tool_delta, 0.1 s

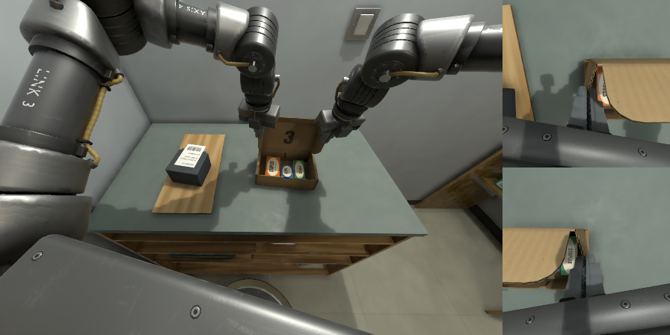R 242 355 430, 0 95 31, 99 -4 11, 3. L 28 355 457, 6 97 25, 94 4 -34, 2. Base. Head 14 49. Camera 532, 0 76 65, 100 0 0

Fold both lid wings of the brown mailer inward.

R484483508494508531501 L484516509505511469501 B500500500 E499500
